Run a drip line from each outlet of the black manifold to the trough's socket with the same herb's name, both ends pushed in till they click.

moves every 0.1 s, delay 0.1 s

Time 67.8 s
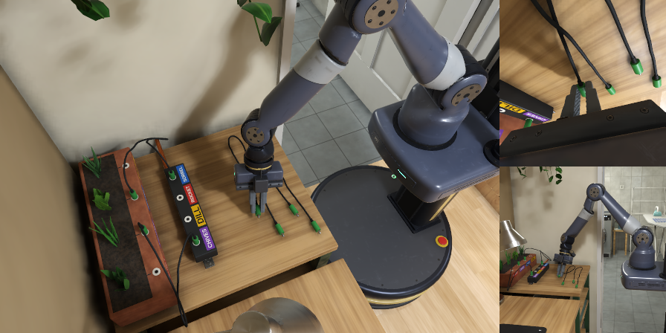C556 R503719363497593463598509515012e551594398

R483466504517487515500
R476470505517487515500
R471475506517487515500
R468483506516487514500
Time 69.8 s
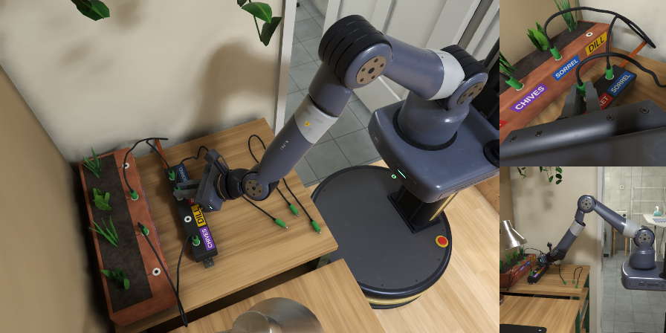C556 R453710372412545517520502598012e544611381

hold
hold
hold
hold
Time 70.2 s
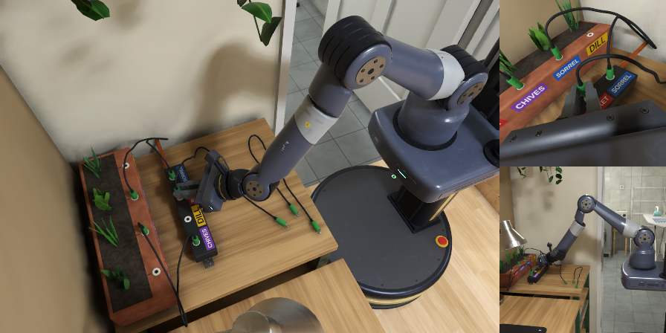C556 R453710371412544516519502598012e544611381

hold
R501503501
R501507502
R501508502
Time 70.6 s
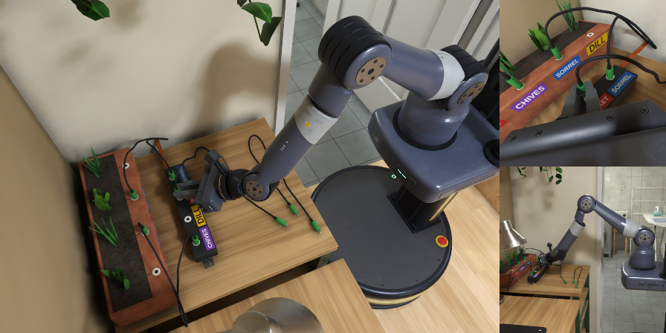C556 R453710371412544516519502598012e544611381

R501507501
R501507501
R502509501
R502512501
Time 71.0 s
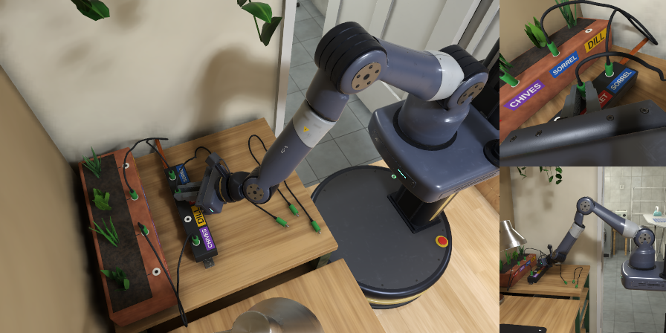C556 R453713372411543516519502598012e542614380

R503513501
R503514501
R503515501
hold
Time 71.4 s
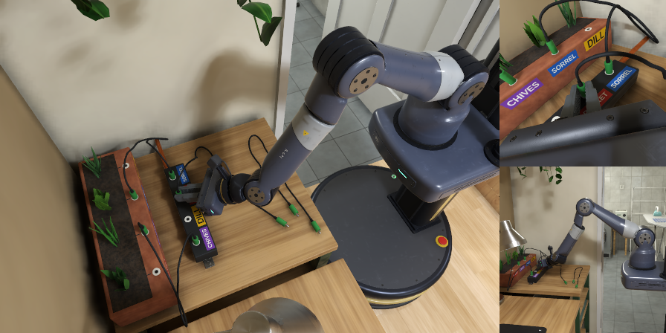C556 R453715372411542516519503598012e541616380

hold
R502506501
R502502501
R501501501
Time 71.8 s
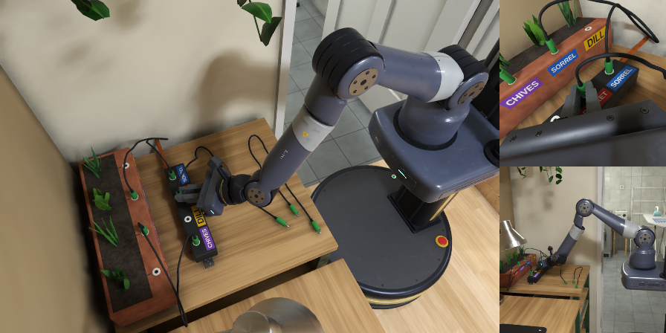C556 R453715372411542516519502598012e541616380

R501501501500500498512
hold
hold
hold
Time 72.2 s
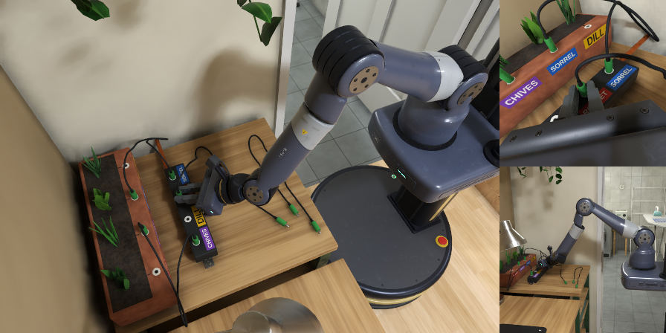C556 R453715372412544516519502598022e542615380

hold
hold
R511495499497501494500
R521490497495503488500
R529486496493505483500
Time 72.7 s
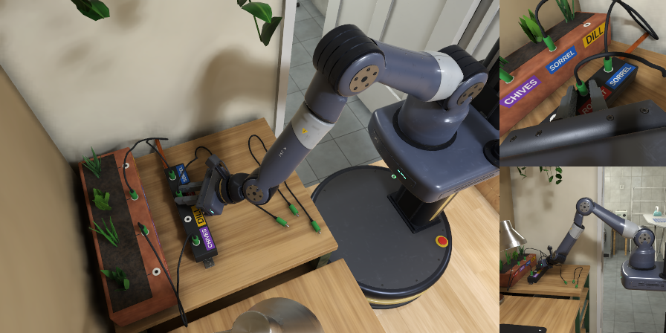C556 R455715372414548516520503598024e543613380

R534487495491505480500
R535488494490505480500
R533490494491505481500
R532492495492505481500
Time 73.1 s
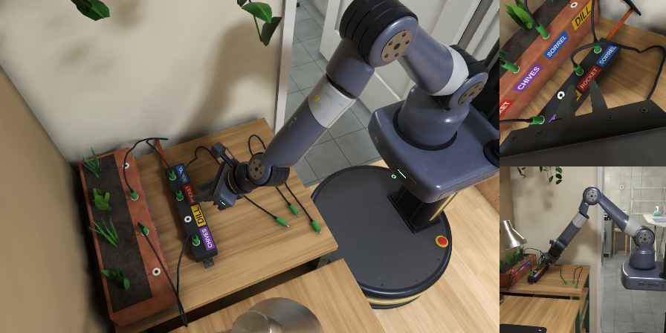C556 R468709369431571514528508596024e552599383

R533493495491505481500
R534494495491505480500
R537494494491505478500
R540495493490505477500
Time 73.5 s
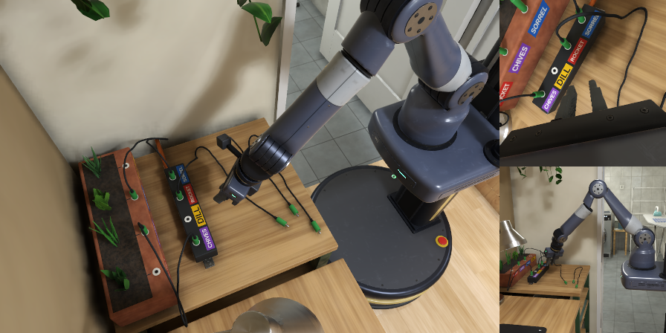C556 R482706367454588508538511592024e559591387

R542497492489506476500
R544500492489506475500
R543504492489506475500
R540509493489506475500
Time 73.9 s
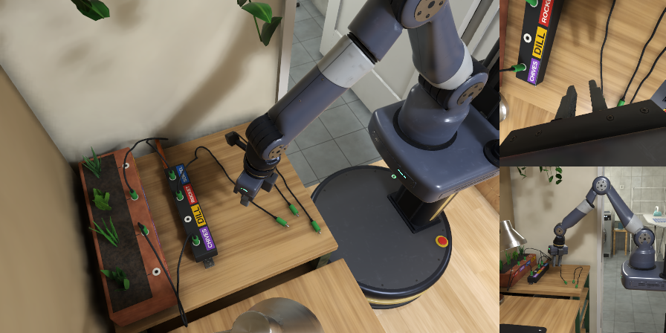C556 R500705363487599496549510587024e562587391

R534516495489506475500
R526522496489506475500
R516522498490505479500
R507518500492504483500
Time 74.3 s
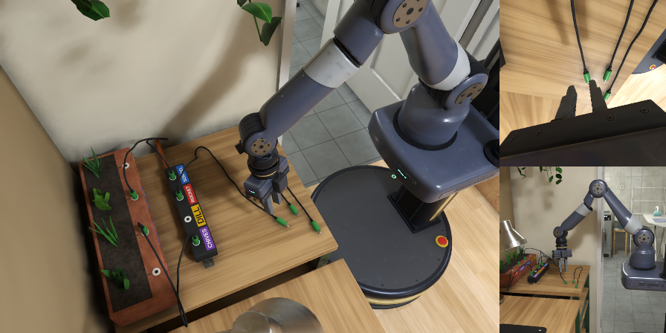C556 R514712360521596480559504581024e554593392

R503511501495503490500
R501504500498501496500
hold
R501500501
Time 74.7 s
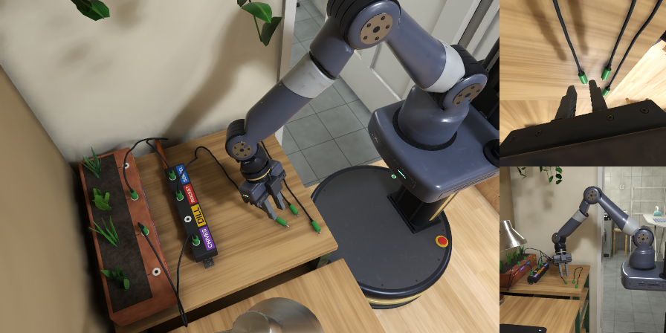C556 R516717360535589471562501578024e547600393

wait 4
R501500501
hold
hold
R503504499
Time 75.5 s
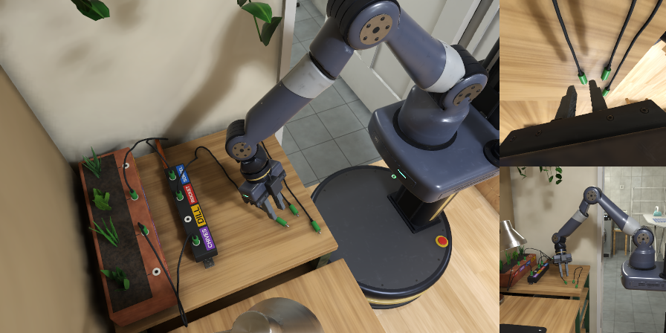C556 R516717360535589471562501578024e547600393

R506510497
R506514497
R505515498
R503513499
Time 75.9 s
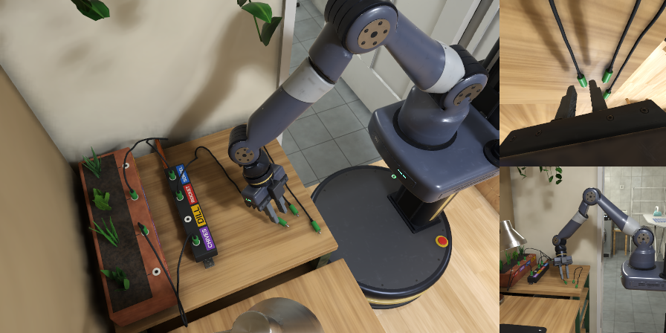C556 R517721359535589471562501578024e546602392

R502510500501500500500
R501506501
R501503501
hold
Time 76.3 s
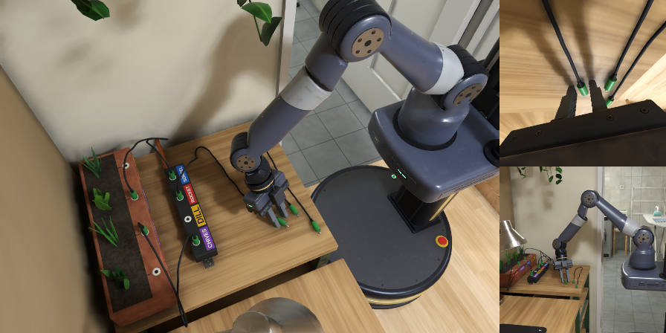C556 R518726358535589472562500578024e544605391

hold
R500500500500500500476
hold
hold
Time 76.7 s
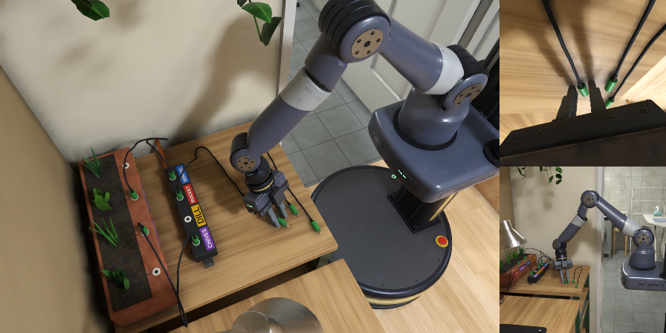C556 R518726358535589472562500578017e544605391

hold
hold
hold
R501487501501498504500
R500473501502497508500
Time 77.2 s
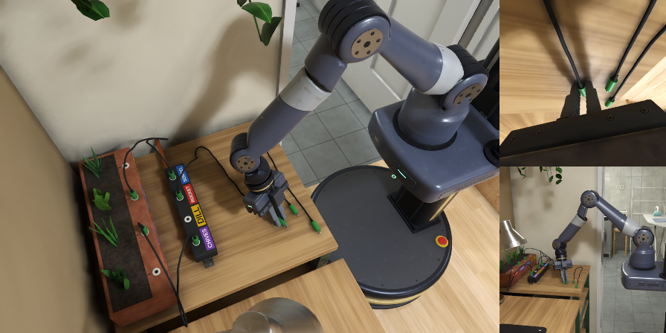C556 R518726358535590472562500578012e544605391

R498458499503496513500
R495452497505495515500
R491448495505494515500
R487450494505494515500
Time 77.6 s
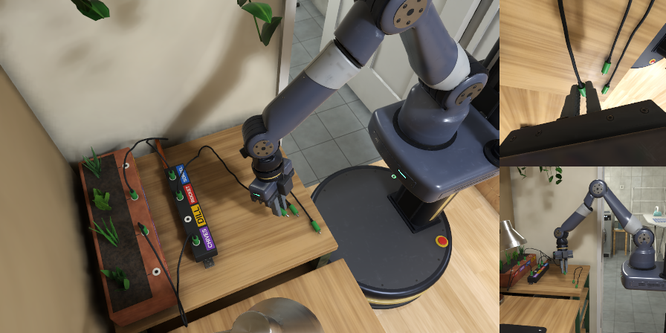C556 R516708357518596480556507583012e556591392

R482452491505494516500
R477456487504494516500
R471462484504495515500
R466468482505495515500
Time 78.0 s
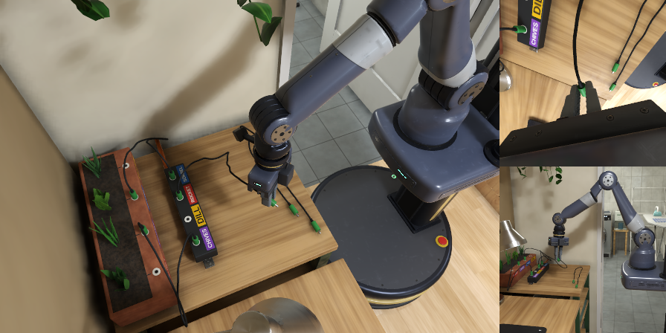C556 R508688353497599487546513588012e570581392

R461474480505494516500
R458481478504494516500
R457489476504494516500
R456494476505494516500
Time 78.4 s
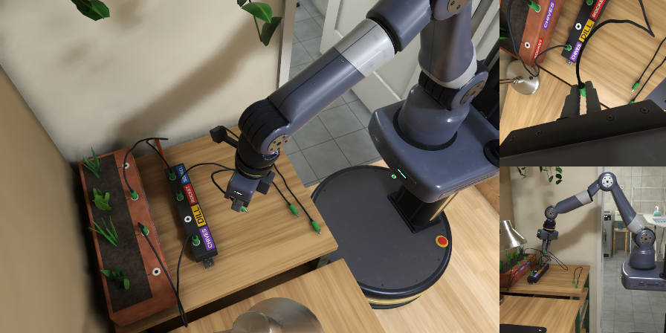C556 R490678343475597493535516592012e570582388

R456497476504495516500
R455499476504495516500
R455501476504494516500
R454502476504494516500
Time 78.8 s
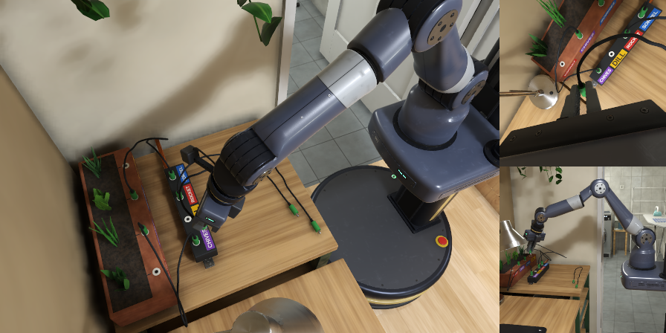C556 R469677331452588497522516596012e561593378

R454503476504494516500
R457507477505494516500
R465516481505494517500
R474526487504495517500
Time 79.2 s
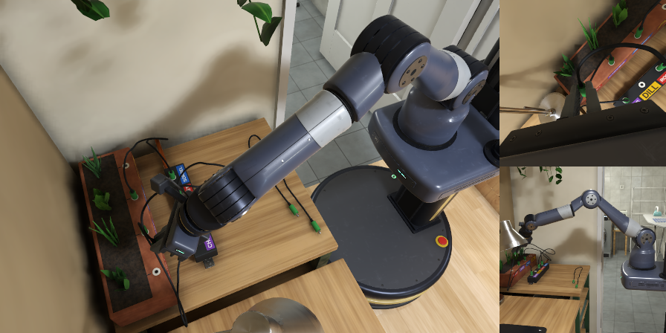C556 R450681321433574498511512599012e553607370

R487532494504494516500
R498535500505494516500
R504529502505494516500
R504521502504494515500
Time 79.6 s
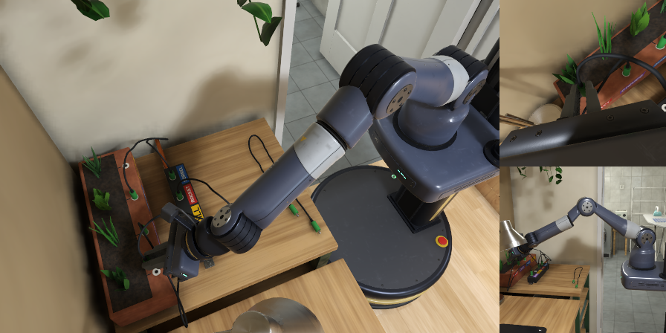C556 R447693319419559497501507600012e551613366

R502513501503495513500
R501508501503496510500
R501502500502498506500
R501500501
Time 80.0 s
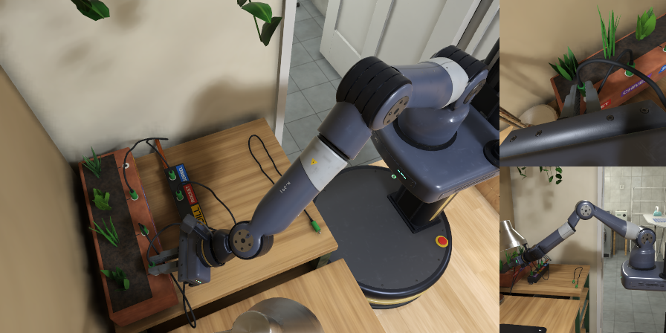C556 R448698319411544494494502600012e550617364

hold
hold
hold
hold
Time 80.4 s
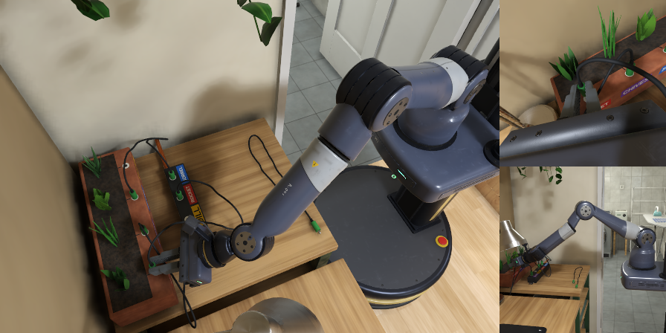C556 R448699319410543494494502600012e550618364

R500498502
hold
hold
hold
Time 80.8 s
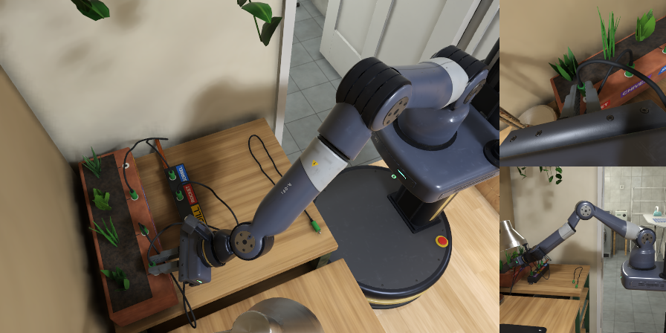C556 R448698320410544494494502600012e550618364

hold
hold
hold
R501502500
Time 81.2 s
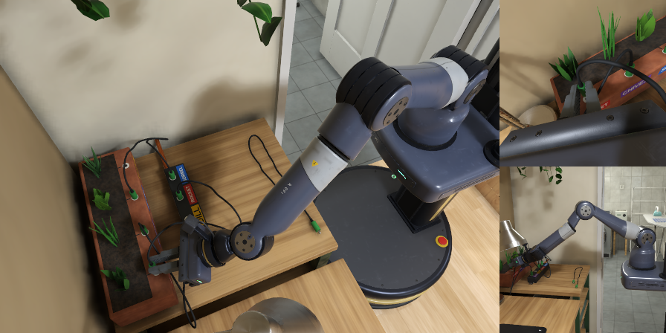C556 R448698320410544494494502600012e550618364

R501506500
R501508500
R501507501
R501507501
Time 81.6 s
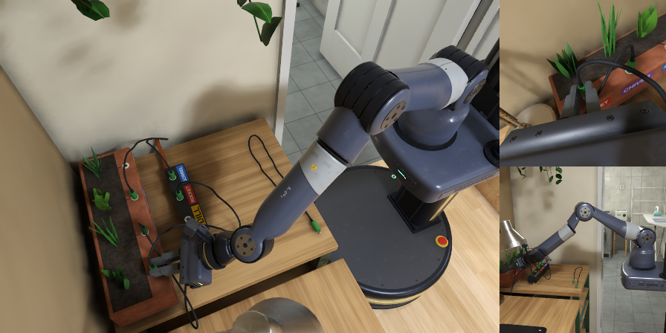C556 R448701319410543494494501600012e550619363

R502510502
R502514502
R502516502
R501514501
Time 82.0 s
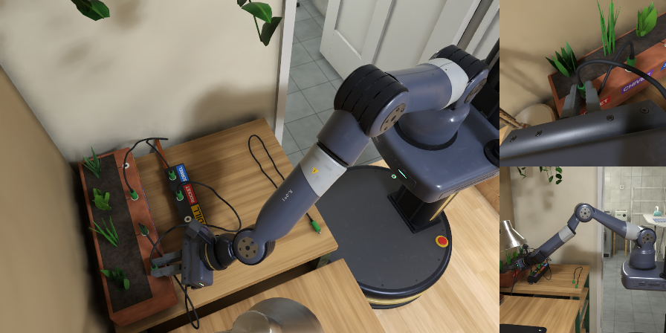C556 R448702319409541494494502600012e550621363

R501515501
R501512501
R501512501500499497500
hold
hold
